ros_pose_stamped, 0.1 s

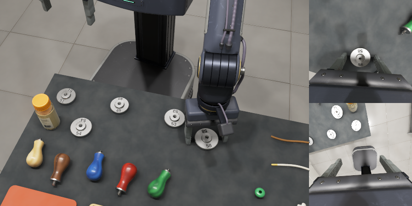R 443 46 205, 0 0 -100, 0 -100 0, 110. L 520 439 14, 11 6 -99, 47 -88 0, 78. Camera 923 481 721, -52 -23 -82, -41 91 0
right_pose: {position: {x: 0.4432, y: 0.0465, z: 0.2046}, orientation: {x: 1.000, y: 0.000, z: -0.001, w: 0.001}}
right_gripper: {position: 0.1100}
left_pose: {position: {x: 0.5196, y: 0.4390, z: 0.0142}, orientation: {x: -0.968, y: -0.241, z: -0.061, w: 0.017}}
left_gripper: {position: 0.0783}

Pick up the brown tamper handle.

right_pose: {position: {x: 0.4444, y: 0.0472, z: 0.2041}, orientation: {x: 1.000, y: -0.002, z: 0.013, w: -0.010}}
left_pose: {position: {x: 0.5196, y: 0.4392, z: 0.0216}, orientation: {x: -0.968, y: -0.241, z: -0.061, w: 0.017}}
